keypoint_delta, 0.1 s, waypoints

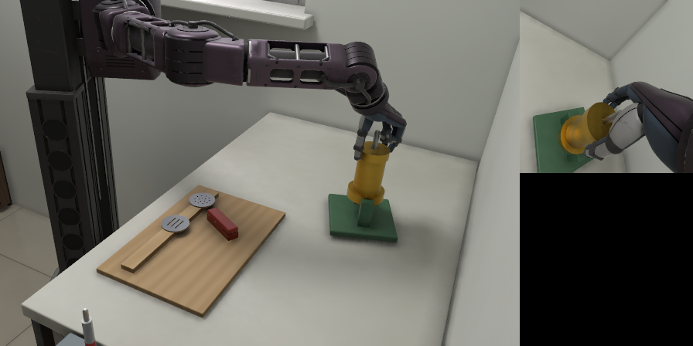R 239 405 827, 0 100 0, 82 0 57, 67, tips 12 -1 104, 20 79 106, 6 79 106, -8 33 55, -18 33 50. Base. Camera 569, 3 49 87, 100 -6 0

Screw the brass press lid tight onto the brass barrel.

R500500499508500505493500494t500505500i499496500m500496500r500500499l500500500 B500500500
